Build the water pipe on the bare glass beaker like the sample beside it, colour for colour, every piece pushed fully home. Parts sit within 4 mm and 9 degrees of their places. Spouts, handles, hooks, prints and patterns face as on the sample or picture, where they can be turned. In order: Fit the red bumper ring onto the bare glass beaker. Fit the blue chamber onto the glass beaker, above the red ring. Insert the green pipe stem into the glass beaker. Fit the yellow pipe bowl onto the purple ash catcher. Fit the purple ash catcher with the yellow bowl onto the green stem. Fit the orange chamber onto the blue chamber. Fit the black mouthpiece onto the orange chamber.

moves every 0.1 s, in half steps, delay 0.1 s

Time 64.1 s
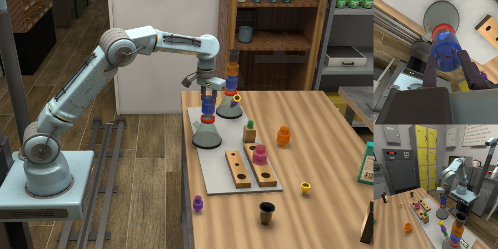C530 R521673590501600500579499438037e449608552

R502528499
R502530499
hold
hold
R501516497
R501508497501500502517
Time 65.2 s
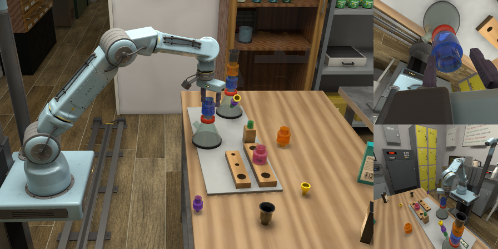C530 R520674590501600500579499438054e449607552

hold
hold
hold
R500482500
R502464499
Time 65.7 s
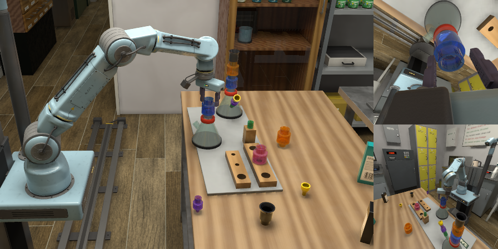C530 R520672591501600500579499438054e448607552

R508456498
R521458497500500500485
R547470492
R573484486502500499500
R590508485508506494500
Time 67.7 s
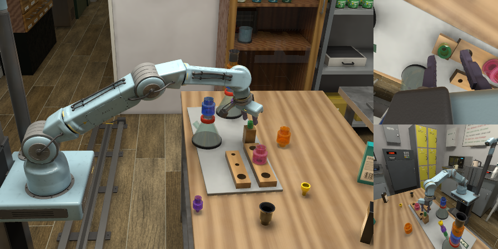C530 R562693587525594523567500426039e473636548

R510524502500502500461
R506510499
hold
hold
hold
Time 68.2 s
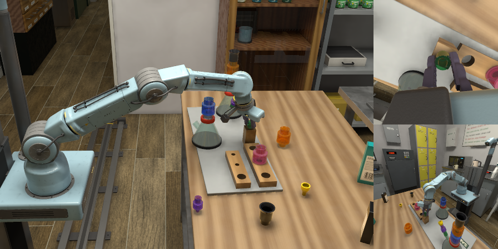C530 R564696587526594523567500425022e474639549

R502500499
hold
hold
hold
R500478500
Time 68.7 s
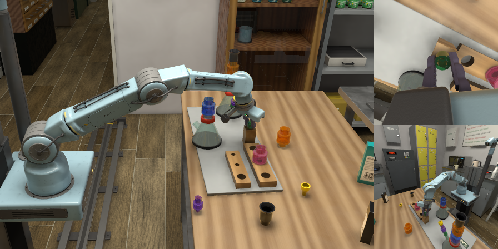C530 R564696587526594523567500425022e474639549

R500454500
R497428499
R497414499
R492420502499498498500
R485440505
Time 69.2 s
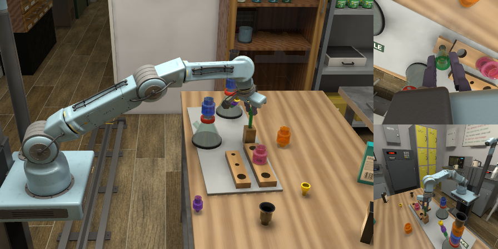C530 R563678587526594523567499426022e472636551

R469448505494496492500
R454448506489492485500
R441444510485490483500
R434440515484488479500
R426436517479486474500e408408496
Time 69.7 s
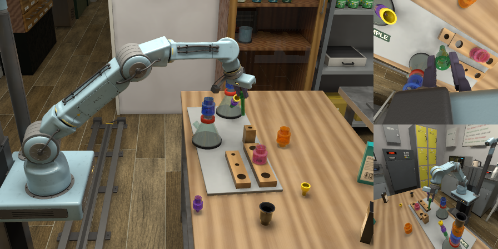C530 R551663590537591516571483432022e456614550

R420432517478486473500
R422442521479486474500
R415446526479486474500
R411456526478486473500
R409472527478486473500
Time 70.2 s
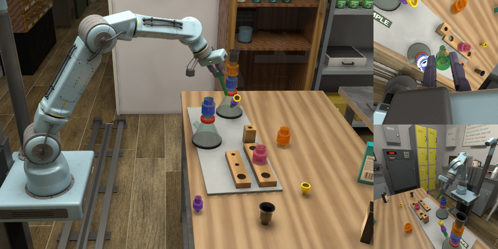C530 R528647596559581505571452448022e429594551

R407492528479486474500
R411516526479488474500
R416542523481488478500
R426564521487492486500
R441584514495498494500
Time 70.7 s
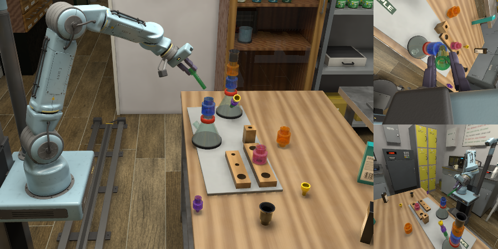C530 R504653603574567500563430466022e410587553

R454594510
R467600504
R479602498
R494592496500500500500
R506568493
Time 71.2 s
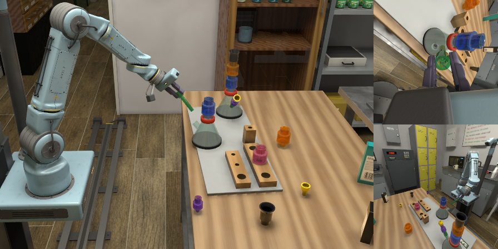C530 R496680604574567500563430467022e414591562

R509540491
R506514495
hold
hold
R504504498
R505508497
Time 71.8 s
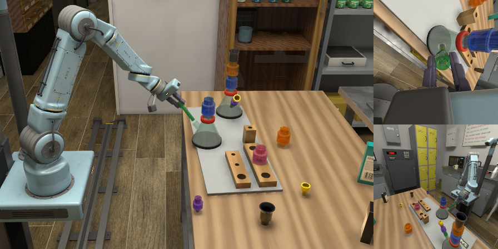C530 R497685603574567500563430467022e417593564

R509510496
R511510495
R513512494
R510512493501500502500
R506510495
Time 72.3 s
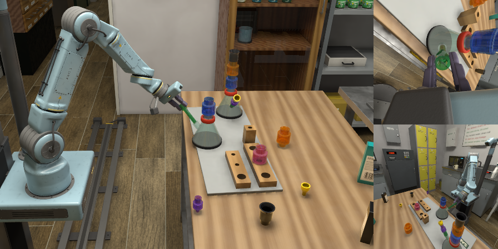C530 R500687602574567500563430467022e419594565

hold
hold
R511512495502502504500
R516520492502502508500
R520524491
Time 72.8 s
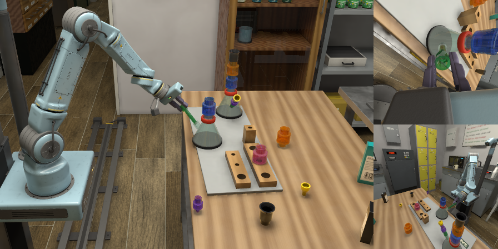C530 R501688601574567500564431466022e421594565

R517526490
R519528489
R519528489
R519528489
R519528489
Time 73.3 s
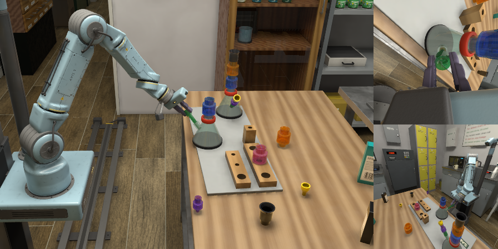C530 R505693599573568500564431466022e425597566

R519528489
R517526490501500502500
R519528489
R519528489499502503500
R514524491
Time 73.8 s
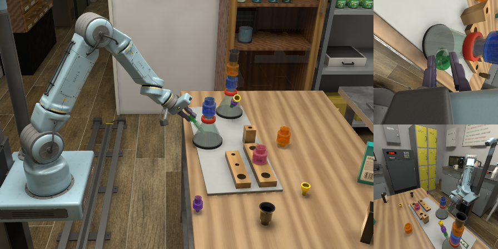C530 R509698596573568500564431466022e430600567

R508518494
R506516495
hold
hold
R505510497501500502500
R504504498499500498517
